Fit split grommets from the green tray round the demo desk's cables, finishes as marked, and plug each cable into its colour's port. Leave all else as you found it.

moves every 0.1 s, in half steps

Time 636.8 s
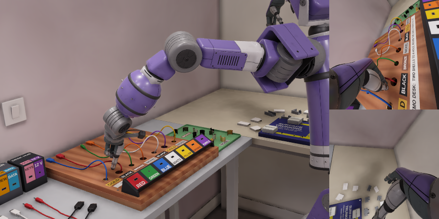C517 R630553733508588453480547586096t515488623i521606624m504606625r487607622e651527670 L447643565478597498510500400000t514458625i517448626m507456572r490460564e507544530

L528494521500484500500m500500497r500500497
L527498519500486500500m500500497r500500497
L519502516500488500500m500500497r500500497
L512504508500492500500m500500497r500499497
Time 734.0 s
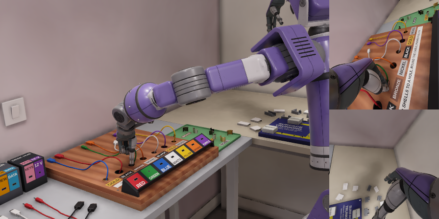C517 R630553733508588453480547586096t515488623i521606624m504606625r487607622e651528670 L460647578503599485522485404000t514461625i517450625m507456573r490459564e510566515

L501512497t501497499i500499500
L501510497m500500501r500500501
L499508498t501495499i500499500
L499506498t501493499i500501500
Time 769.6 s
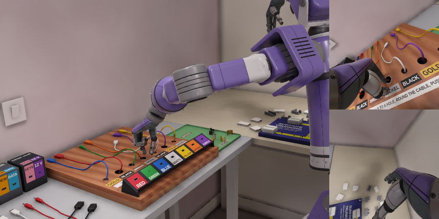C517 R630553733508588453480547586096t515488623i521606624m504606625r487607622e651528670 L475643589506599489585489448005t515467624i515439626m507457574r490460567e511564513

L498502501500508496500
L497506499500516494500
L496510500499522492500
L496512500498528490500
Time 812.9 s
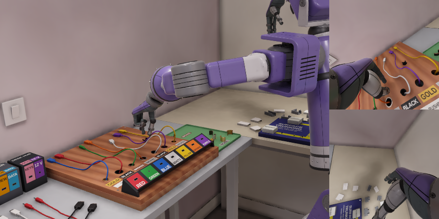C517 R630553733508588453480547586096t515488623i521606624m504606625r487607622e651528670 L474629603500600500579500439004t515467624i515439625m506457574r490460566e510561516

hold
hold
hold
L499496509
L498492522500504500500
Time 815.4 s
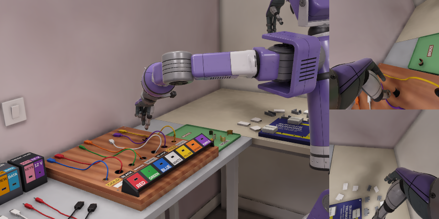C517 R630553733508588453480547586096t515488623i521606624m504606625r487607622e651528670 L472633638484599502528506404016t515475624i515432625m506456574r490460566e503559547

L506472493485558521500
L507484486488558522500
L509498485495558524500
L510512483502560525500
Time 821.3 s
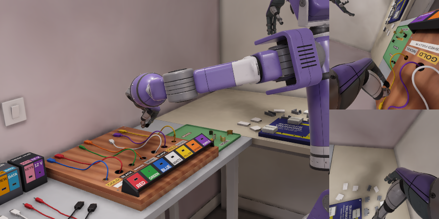C517 R630553733508588453480547586096t515488623i521606624m504606625r487607622e651528670 L473631634468589534434504425008t515470624i516439625m506456564r490458556e504570540

L495490513475456467500t500493498m500499500
L493498514478454463500
L492500512480456463500
L491502510484456461500
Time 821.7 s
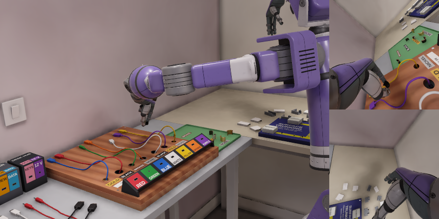C517 R630553733509588453480547586096t515488623i521606624m504606625r487607622e651528670 L472630636486599510463504407008t515470624i516439625m506455564r490458556e503568548

L489502511490456461500
L489504509494456459500
L490506508497456460500e502504525
L490506508500456459500e502506521
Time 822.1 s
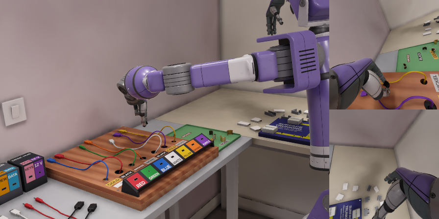C517 R630553733508588453480547586096t515488623i521606624m504606625r487607622e651528670 L471631637515599503497504400008t515470624i516439625m506455564r490458556e504569555

L490506506503458460500
L491512504507456458500
L492514506510456461500
L490518502513456462500
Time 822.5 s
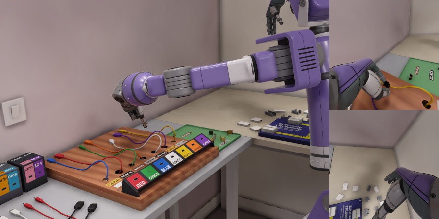C517 R630553733508588453480547586096t515488623i521606624m504606625r487607622e651528670 L471633639541590517530504405008t515470624i516439625m506455564r490458556e505573556

L492524501516460465500
L494534502513470475500e508542488
L496542502507482486500e511544500
L500542500504492494500e512538508
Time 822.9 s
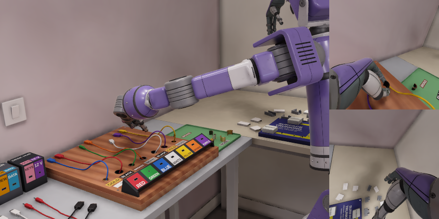C517 R630553733508588453480547586096t515488623i521606624m504606625r487607622e651528670 L470639640552578534551503414008t515470624i516439625m506455564r490458556e506581554

L500536500e512530513
L501526502500500500500e507520512
L500516500e503510507
L500504500
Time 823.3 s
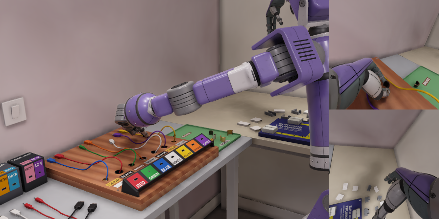C517 R630553733508588453480547586096t515488623i521606624m504606625r487607622e651528670 L470645641552578535553503415008t515470624i516439625m506455564r490458556e508586556

hold
hold
hold
L500502500499500498500t501494499i501506499
L500504500i501505499m500500501r500500501
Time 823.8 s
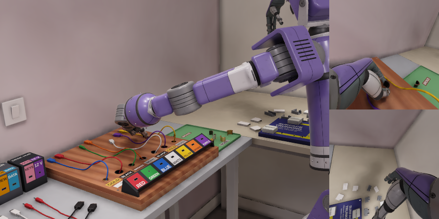C517 R630553733508588453480547586096t515488623i521606624m504606625r487607622e651528670 L470645640552578535552503415008t515470624i516439625m506455564r490458556e508586557

L501506502498498496500
L501510502498496494500t500495499
L500510500m500501501r500500501
L500508500499498498500i500505499m500501502
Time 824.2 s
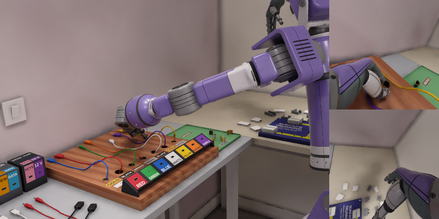C517 R630553733508588453480547586096t515488623i521606624m504606625r487607622e651528670 L470647641554576535554501416008t515470624i516439626m506455565r490458557e509587558

L497504499499500498500r500500501
L497504499
L497504499
hold
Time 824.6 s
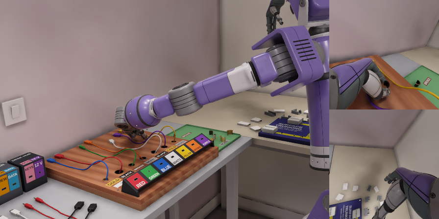C517 R630553733508588453480547586096t515488623i521606624m504606625r487607622e651528670 L469648640555576535554500416008t515470624i515439626m506456566r490458558e509587560

hold
Lt501494498i501506498
Lt501493498i501508497m500499499
Lt501491498i501508497m500499498r500500499
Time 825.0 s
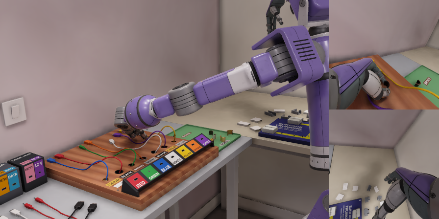C517 R630553733508588453480547586096t515488623i521606624m504606625r487607622e651528670 L469648640555576535554500416008t515470624i516439625m506456565r490458558e509587560

Lt500495499i500505499
Lt500498500i500501500m500501500
Lt500501500i500499500m500501501r500500501
Lt500501500i500499500
Lt500502500i500498500m500500501
Lt500502500i500497500
Lt500504500i500494500m500500502r500501501
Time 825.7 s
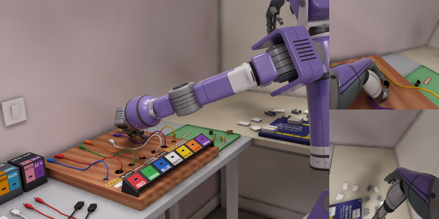C517 R630553733508588453480547586096t515488623i521606624m504606625r487607622e651528670 L469648640555576535554500416012t515473624i516436625m506456566r490458559e509587560

Lm500501503r500501504
Lt500501500m500502504r500501505
Lm500502504r500501505
Lm500500502
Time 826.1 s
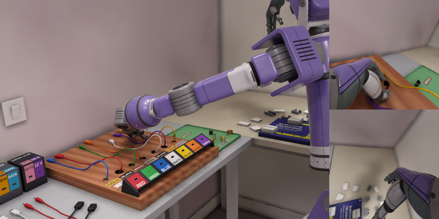C517 R630553733508588453480547586096t515488623i521606624m504606625r487607622e651528670 L469648640555576535554500416015t515475624i516431626m506458571r490459565e509587560

Lm500500502r500501502
hold
L501500497m500499502r500500501
hold
hold
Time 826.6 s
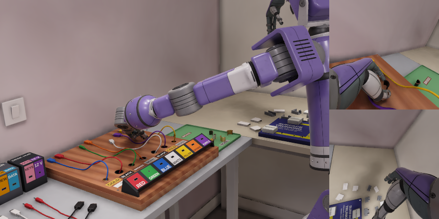C517 R630553733508588453480547586096t515488623i521606624m504606625r487607622e651528670 L469648640555576535554500416016t515475624i516431626m507457573r490460566e509587560

Lm500499502
L500498500
L499494498
L497488499
L497484497
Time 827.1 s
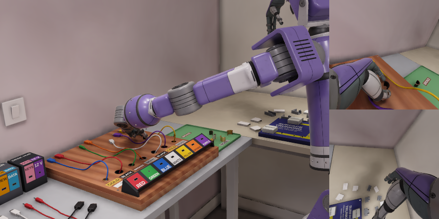C517 R630553733508588453480547586096t515488623i521606624m504606625r487607622e651528670 L469646640555576535554500416016t515475624i516431626m507456575r490460566e509587559

L497482497
L497480497
L495480498
L495484498
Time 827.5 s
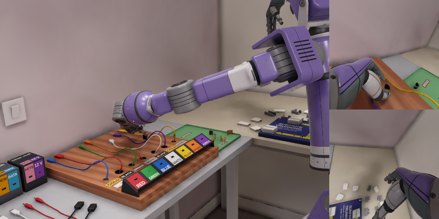C517 R630553733508588453480547586096t515488623i521606624m504606625r487607622e651528670 L468642639555576535554500416016t515475624i516431626m507456575r490460566e508584557

L500488500
L500492500
hold
hold
hold
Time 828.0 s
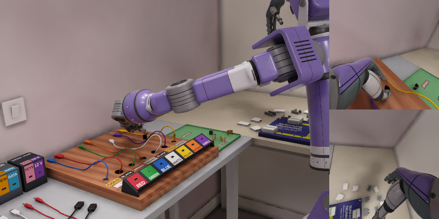C517 R630553733508588453480547586096t515488623i521606624m504606625r487607622e651528670 L468641639555576535554500416016t515475624i516431626m507456575r490460566e507584556

L500488500499506503500t500495500i500505500
L501476502495514509500
L504460498492528516500i500505500
L510452494489542526500t500496500i500504500
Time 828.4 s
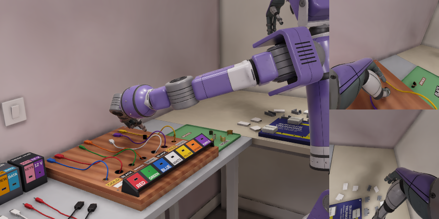C517 R630553733508588453480547586096t515488623i521606624m504606625r487607622e651528670 L468636639553581526544501410009t515470624i516436626m507456575r490460566e506580558

L520462481488550533500t500498499i500504499m500500499
L531480465487556538500t501493498i501508497m500500497r500500498
L537490452493560542500t500501500i500501500m499500500r501500500
L538496452500562541500t500498500i500502500m499500500r500500499
